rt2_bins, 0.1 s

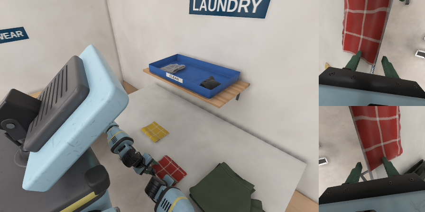R 371 -65 1, 52 12 -85, 85 1 53, 60. L 365 86 4, 52 -10 -85, -85 -1 -52, 60. Base. Camera 97 -384 860, 48 65 -59, 78 -63 -6

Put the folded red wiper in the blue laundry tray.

0 129 128 128 127 128 128 120 129 128 128 128 128 128 120 128 128 128
